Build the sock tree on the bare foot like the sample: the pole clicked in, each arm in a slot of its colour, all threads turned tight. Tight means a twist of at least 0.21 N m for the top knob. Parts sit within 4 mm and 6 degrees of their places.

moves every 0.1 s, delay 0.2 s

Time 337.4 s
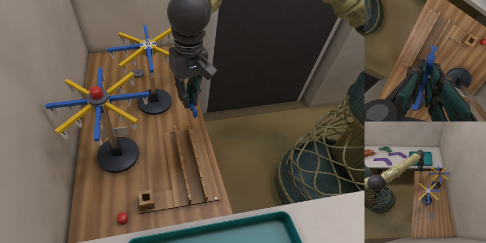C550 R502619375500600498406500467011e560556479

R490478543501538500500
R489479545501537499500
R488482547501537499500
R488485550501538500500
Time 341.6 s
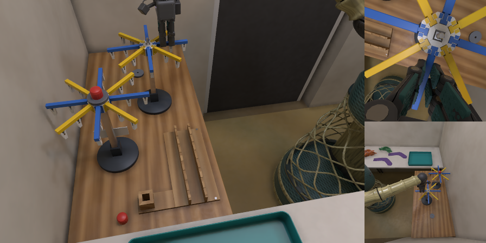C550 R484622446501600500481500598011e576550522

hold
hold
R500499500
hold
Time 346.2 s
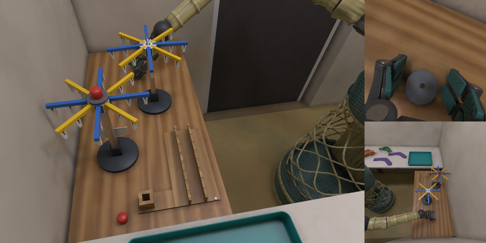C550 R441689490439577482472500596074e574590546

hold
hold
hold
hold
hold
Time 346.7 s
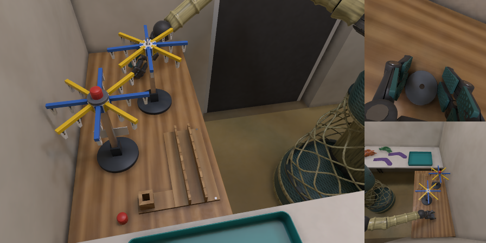C550 R440689490439577481472501596057e574590546

R501487499
R501474500
R499461501
R497452501501501499500
R495447501501501498500
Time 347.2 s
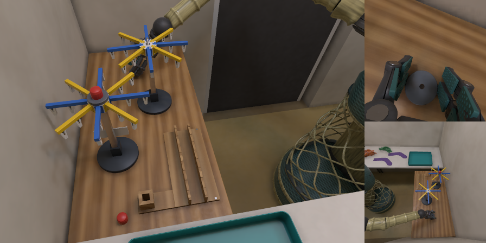C550 R440684491439577481472501596057e576589547

R493444502501501497500
R493443501501502496500
R494443498501502496500
R496443494502502497500e500475488
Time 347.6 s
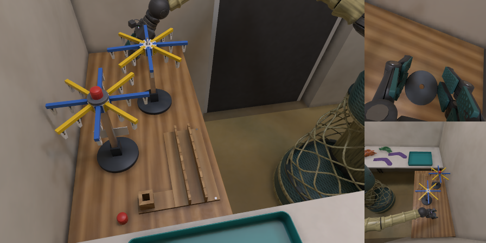C550 R438661492440578483473500596057e579582549

R499444490502502497500
R503445484
R507448478500501499500
R512451473500502500500
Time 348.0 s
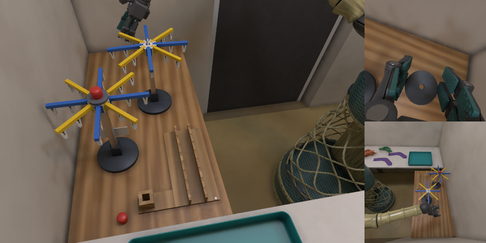C550 R436640491444581486476500597057e579572544

R516456468500502501500
R521462462500502502500
R524468460500501503500
R526475457499501503500
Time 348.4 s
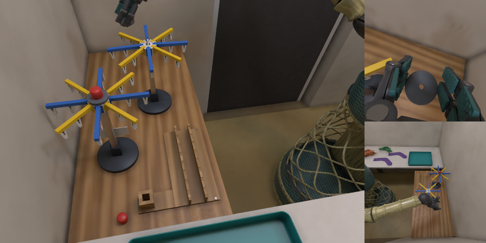C550 R441615479444582488478500598057e581562541

R528481455499501503500
R530488454499500503500
R531494455499500503500
R527504462
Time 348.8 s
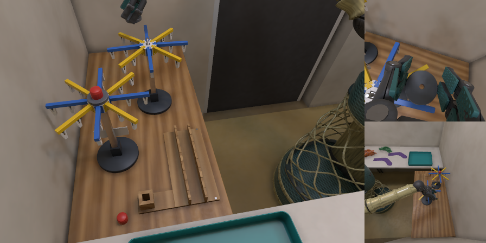C550 R453604460439579488481500598057e585552538

R520510471
R511514484500500500500
R504512494
R502507498
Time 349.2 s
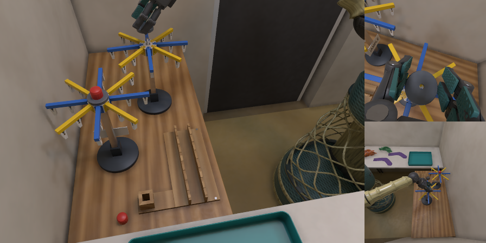C550 R465605444437577488481500598057e587546535

hold
hold
hold
R500499500
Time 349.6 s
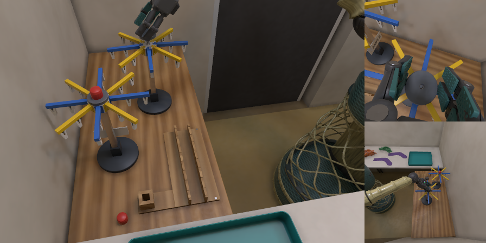C550 R466608442437577488481500598057e586547534

R499501500
R498502500
R498504500
R500505500
R501505500
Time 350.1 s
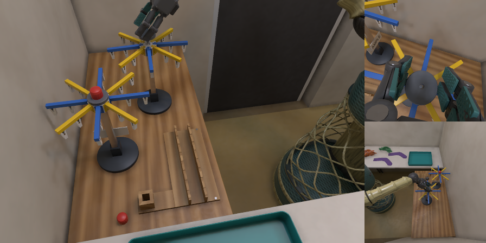C550 R465609442437577488481500598057e586547534

R501504500
R500505500
R500505499
R500506499
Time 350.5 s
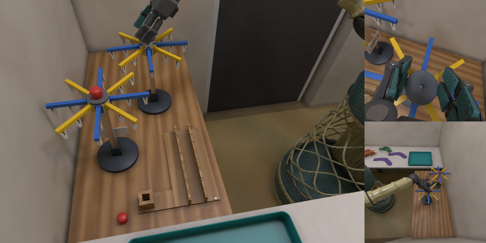C550 R465611442437577488481500598057e585548534

R501506500
R501505500
R500505500
R500505500
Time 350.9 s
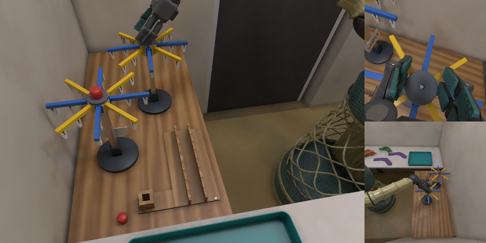C550 R465614442437577488481500598057e585548534

R500506500
R500505500
R500503499
hold
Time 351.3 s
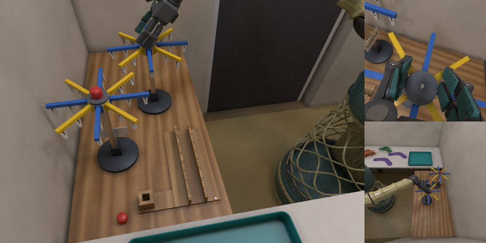C550 R465616442437577488481500598057e584549534

R500503500
hold
R500500500
hold
R500500499
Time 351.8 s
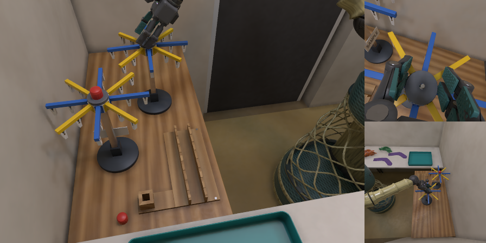C550 R465616442437576488481500598057e584549534

hold
R500500499500500500515
hold
hold
hold
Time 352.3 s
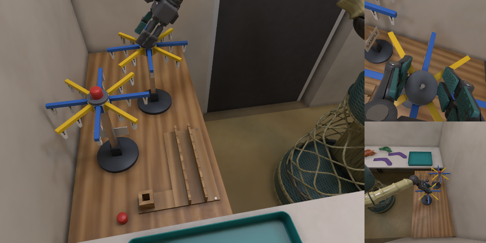C550 R465617442437577488481500598062e584549534

hold
R501492499
R501482499
R501471489500499500500
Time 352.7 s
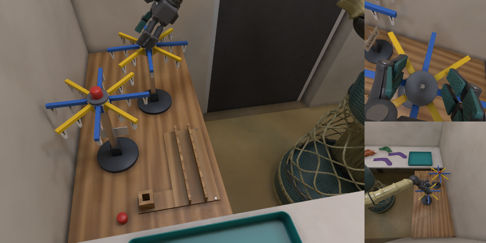C550 R465616442437577488481500598072e584549534

R502465473
R501467458501498501500
R502474448501498502500
R501480444500498502500
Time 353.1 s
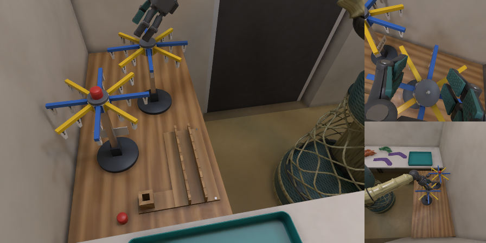C550 R465604435437577487480500598072e585545530

R501486442499497502500
R500489441499497502500
R501492441499497502497
R500494440499496502500
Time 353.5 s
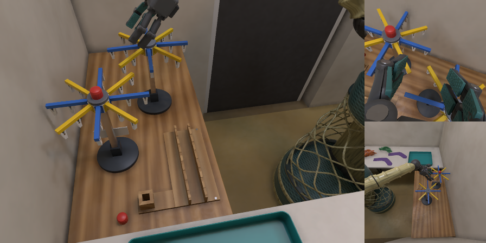C550 R466596410436575484476499597072e581538513

R499497440499496502500
R498499441500496503500
R498502441500496503495
R498504441499496502500
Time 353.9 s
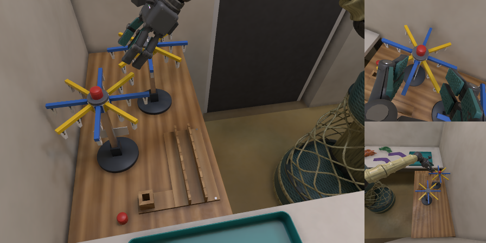C550 R466594387435574481472500596069e575536493

R497507441499496502500
R496510442499496501500
R495514443499496501497
R493519445499496501500
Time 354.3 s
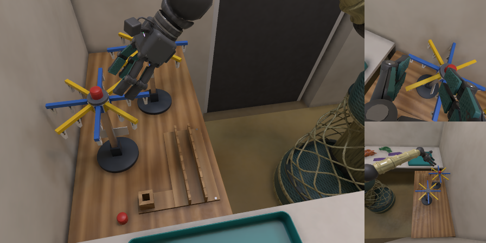C550 R465597357435572476465499594064e571538472

R492524447500496501500
R491531451500496501500
R490537456500496501500
R489544465500496500500
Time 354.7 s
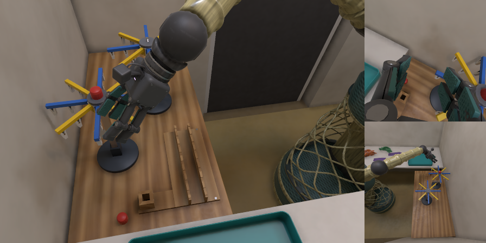C550 R462606333436572472460499592061e566547451

R488550473500496500500
R488554481500496500500
R490557488500497500500e492533483
R491558494500497500500
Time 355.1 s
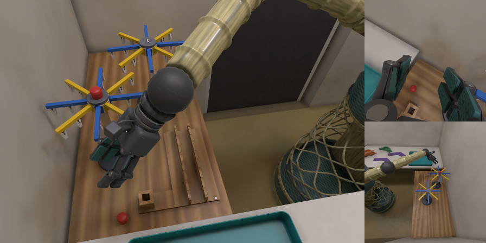C550 R458627318439573469454499589061e562563435

R493558497500497500500
R494560500500498500500
R495560501500498500500
R497554501500498500500
